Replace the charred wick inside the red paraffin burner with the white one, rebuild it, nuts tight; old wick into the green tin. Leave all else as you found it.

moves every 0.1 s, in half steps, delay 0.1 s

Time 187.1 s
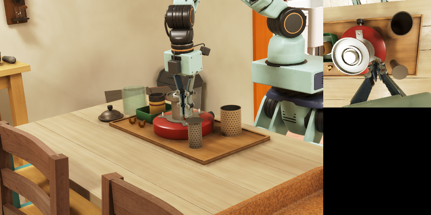C517 R510616617500600507576505435003e541511686

hold
hold
R500498500
R500494500
R497492500
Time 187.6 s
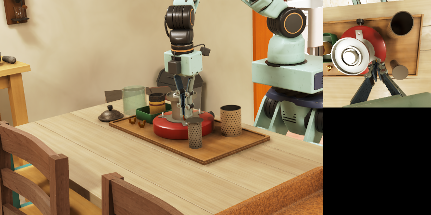C517 R510616617500600507576505435003e541511686

hold
R497502500
R500504500
R500506500
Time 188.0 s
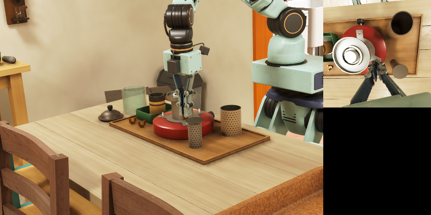C517 R510616617500600507576505435003e541511686

R500508500
R500506500
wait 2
R500500500
R500494500
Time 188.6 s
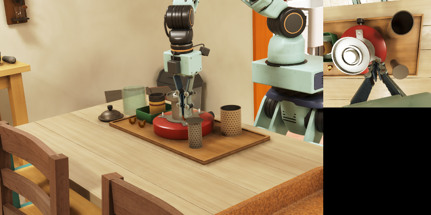C517 R510616617500600507576505435003e541511686

R501494502
R501496504
R501502504
R501504502
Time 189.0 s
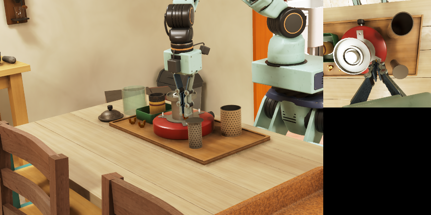C517 R510616617500600507576505435003e542511686

R500506500
R500508500
R500506500
hold
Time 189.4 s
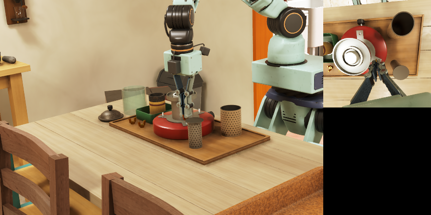C517 R510616617500600507576505435003e541511686

hold
R500500500
R500496500
R499494498
R496496495
hold
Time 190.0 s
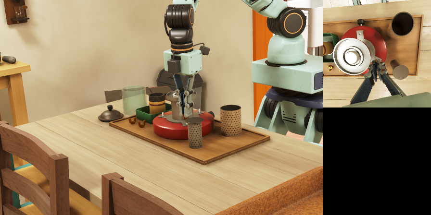C517 R510616617500600507576505435003e542511686

R497504500
R498506501
R500508500
R500506500
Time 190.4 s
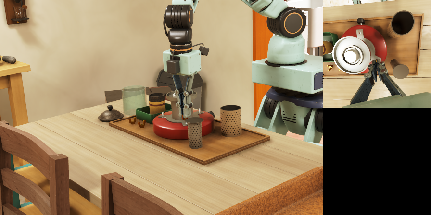C517 R510616617500600507576505435003e541511686

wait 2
R500500500
R500496500
R503494500
R507496502
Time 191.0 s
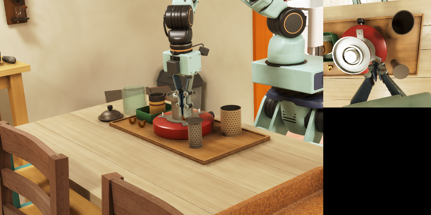C517 R510616617500600507576505435003e541511686

R506500500501500502500
R503504500
R500506500
R500508500
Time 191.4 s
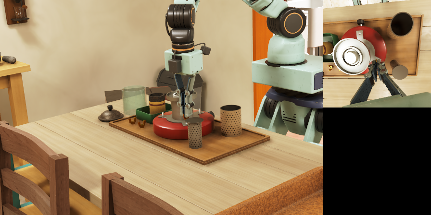C517 R511616617499600508576506436003e542510686

R500506500
hold
hold
hold
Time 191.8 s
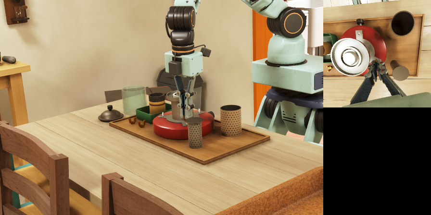C517 R511617617499600508576505436003e542511686

R500508503496500498500
R500514503493506501500
R500510503496538501500
R501502502501574502500e511492488
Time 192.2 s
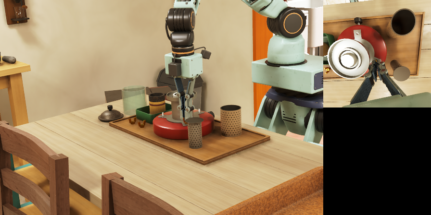C517 R510619617499600504573503431003e541510687

R500502500504598505500
R502502499505608506500
R502504499504612507500
R502504499502614509500
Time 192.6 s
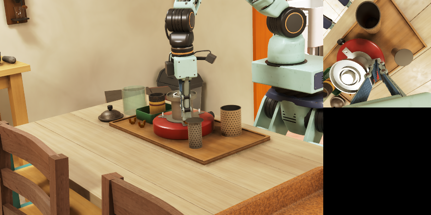C517 R510619617500600506507506400003e545508683

R502504499502614509500
R502504499502614509500
R502504499501614507500
R502504499501614507500
